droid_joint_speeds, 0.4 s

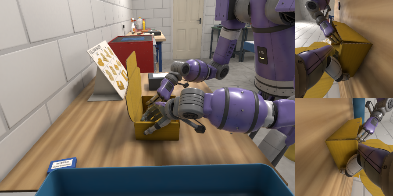R joints 23 15 -20 113 18 -52 -66, 493 -89 822, 68 -23 -70, 29 96 -3, 6, tips 13 33 123, 20 55 124, 4 53 126, -13 53 121. L joints 44 32 -26 90 79 -54 -110, 552 115 843, 70 -20 -69, 26 97 -2, 35, tips 15 -21 124, 21 -75 125, 4 -67 125, -12 -68 121. Torso joints 455. Base. Camera 650 695 1210, -16 -90 -39, -98 19 -4

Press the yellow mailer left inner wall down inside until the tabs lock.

[0.00, 0.00, 0.00, 0.00, 0.00, 0.00, 0.00, 1.00, 0.000, 0.000, 0.000, 0.000, 0.000, 0.000, 0.000, 0.000, 0.000, 0.000, 0.000, 0.000, -0.01, 0.01, 0.00, -0.02, -0.03, 0.03, -0.02, 0.87, -0.001, -0.021, -0.001, 0.000, 0.015, 0.001, 0.000, 0.018, -0.001, -0.002, 0.010, 0.000, 0.000, 0.000, 0.000, 0.000]
